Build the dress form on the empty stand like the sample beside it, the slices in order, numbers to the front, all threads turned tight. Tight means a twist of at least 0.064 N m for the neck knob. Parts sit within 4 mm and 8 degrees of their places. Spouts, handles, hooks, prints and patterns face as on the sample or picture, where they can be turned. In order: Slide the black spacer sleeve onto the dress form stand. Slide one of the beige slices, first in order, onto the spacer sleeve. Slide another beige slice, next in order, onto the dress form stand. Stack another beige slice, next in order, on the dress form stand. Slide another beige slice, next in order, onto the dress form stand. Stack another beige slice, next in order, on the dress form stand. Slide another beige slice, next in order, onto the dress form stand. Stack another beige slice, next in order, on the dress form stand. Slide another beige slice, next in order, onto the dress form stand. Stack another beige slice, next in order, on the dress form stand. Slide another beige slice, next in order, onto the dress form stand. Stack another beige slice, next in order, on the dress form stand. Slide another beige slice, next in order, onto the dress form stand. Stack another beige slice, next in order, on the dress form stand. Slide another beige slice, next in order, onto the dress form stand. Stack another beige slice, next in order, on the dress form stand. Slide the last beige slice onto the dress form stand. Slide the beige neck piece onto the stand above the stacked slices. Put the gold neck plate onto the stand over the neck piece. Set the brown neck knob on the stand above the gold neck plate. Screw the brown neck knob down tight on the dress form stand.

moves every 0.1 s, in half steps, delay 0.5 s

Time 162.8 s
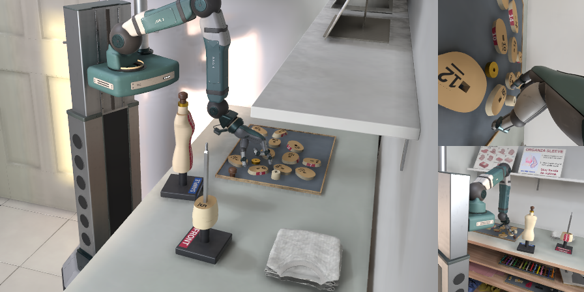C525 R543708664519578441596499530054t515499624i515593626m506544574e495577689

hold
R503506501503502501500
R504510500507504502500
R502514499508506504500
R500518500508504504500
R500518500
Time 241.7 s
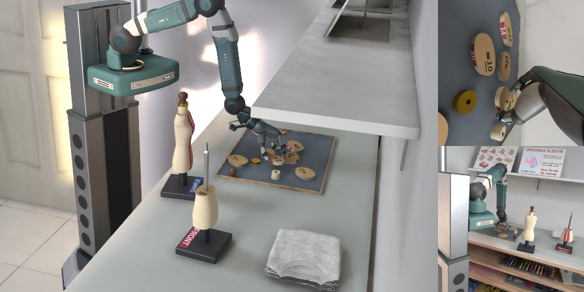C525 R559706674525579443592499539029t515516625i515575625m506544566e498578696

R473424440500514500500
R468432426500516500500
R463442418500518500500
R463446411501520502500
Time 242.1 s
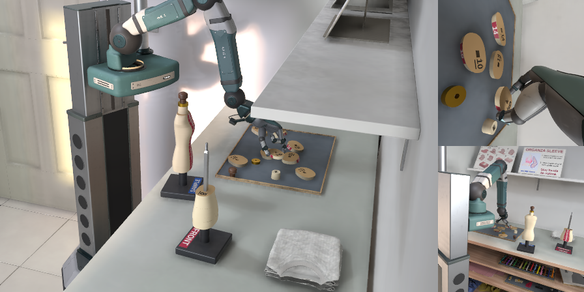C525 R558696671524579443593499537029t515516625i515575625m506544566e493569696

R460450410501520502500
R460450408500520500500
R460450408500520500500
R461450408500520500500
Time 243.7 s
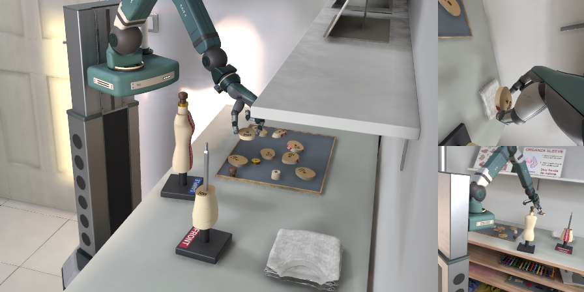C525 R527651603493580440599499486029t515516625i515575625m506544566e459546682

R458458409500514500500
R457464407500514500500
R458472409500514500500
R461484418500512500500
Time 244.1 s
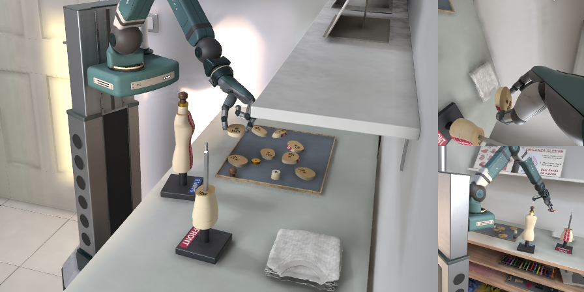C525 R519641584485580442597499474029t515516625i515575625m506544566e455546678

R467492433498510501500
R476498451498506501500
R484500470498504501500
R490502485
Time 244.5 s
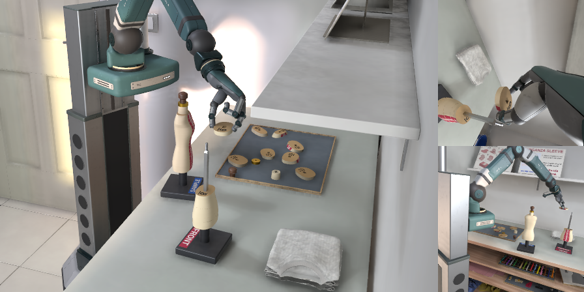C525 R510632565479580444593499464029t515516625i515575625m506544566e452549671

hold
hold
hold
R492500507
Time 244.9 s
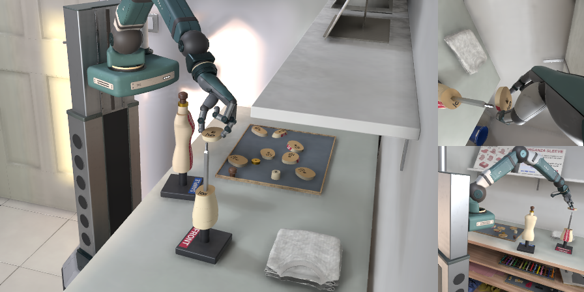C525 R504631552475580446591500458029t515516625i515575625m506544566e451554664

R485500512500502500500
R485506512
R491514505
R496518501
R498520501
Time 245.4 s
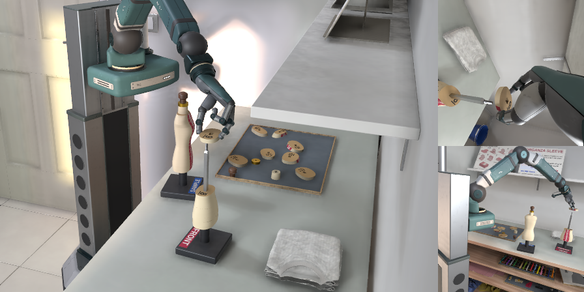C525 R503631551475580445591499458029t515516625i515575625m506544566e451555663

R500516500
R500512500
R500508500
hold
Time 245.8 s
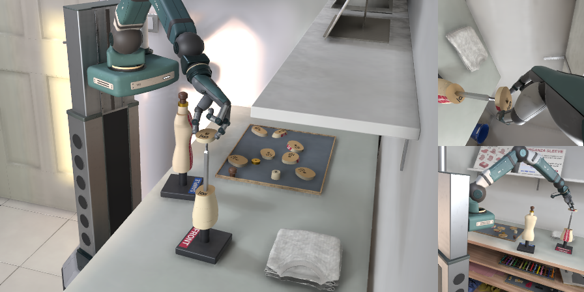C525 R500632553475580446590499457029t515516625i515575625m506544566e450554664

hold
hold
R500506500
R500514500
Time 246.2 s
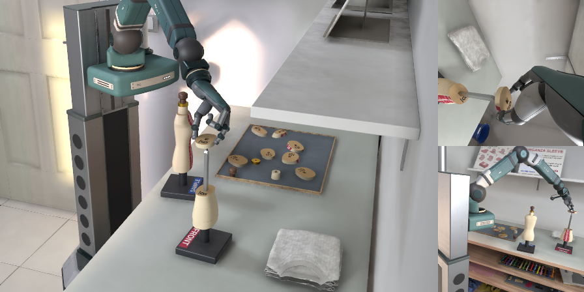C525 R500636553475580446590499457029t515516625i515575625m506544566e451555663

R500520500
R500520500
R501520502
R501520502
R500524500
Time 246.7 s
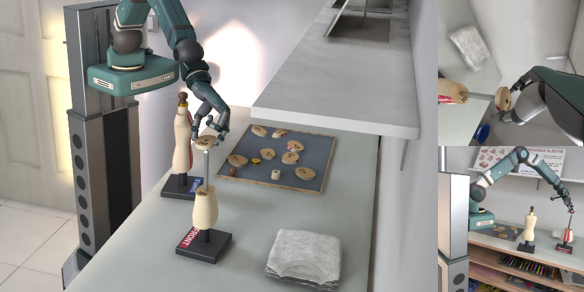C525 R500637553475580446590499457029t515516625i515575625m506544566e451555663

R500532500
R500544500
R500556500
R500566500
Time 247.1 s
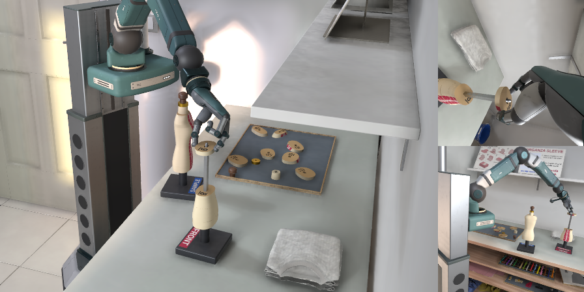C525 R500641553475580446590499457029t515516625i515575625m506544566e451556662

R500570500
R500562500
R500552500
R500538500
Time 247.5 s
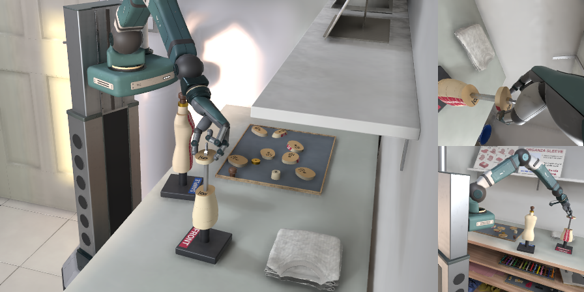C525 R500648553475580446590499457029t515516625i515575625m506544566e452559659

R500526500
R502516499
R502512499t501505499i501496500
R500508500t500502500i500499500
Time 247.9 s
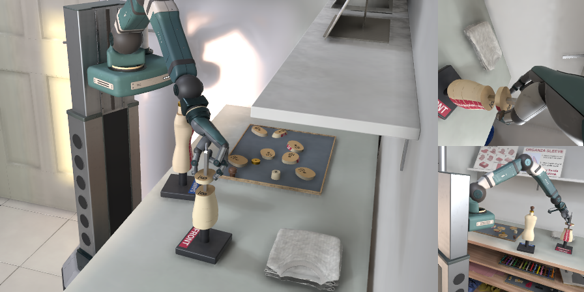C525 R500662553475580446590500457029t515516625i515575625m506545566e455565655

Rt500499500i500501500
Rt500497500i500503500
Rt500495500i500505500
Rt500494500i500507500m500499503
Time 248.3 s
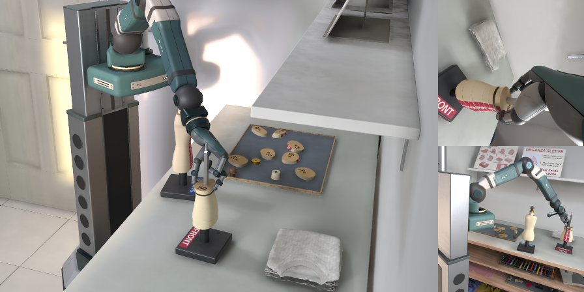C525 R500668553475580446590499457029t515516625i515575625m506545566e456569653

Rt500496500i500505500m500498505
Rm500499506
Rm500499506
Rm500501506
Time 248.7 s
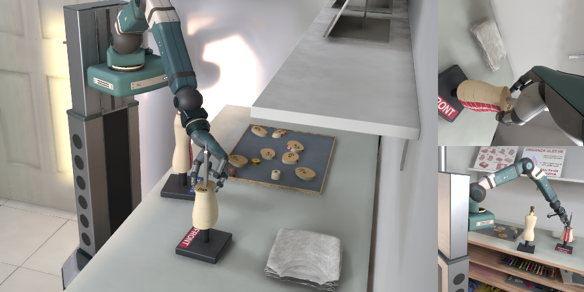C525 R500669553475580446590499457034t515513625i515579625m506545566e456569653

Rt500501500m500501506
Rm500502506
Rm500502505
R501500497t500498500i500503500
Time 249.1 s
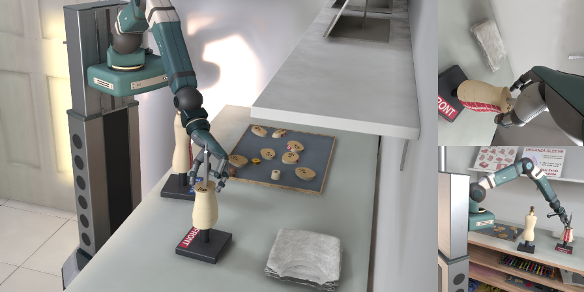C525 R500669553475580446590499457039t515509625i515584625m506543570e456569653

R504490505
R510478515502498499500
R520474537502496499500
R529478560500492500500m500500497
R537490576500490500500m500499496
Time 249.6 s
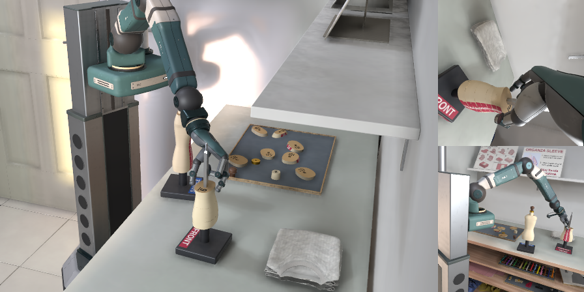C525 R500669554475580445590499457039t515510625i515584625m507543575e456569653

R545504586502488499500
R549514593506488498500
R551518596507490497500
R551520596510490498500
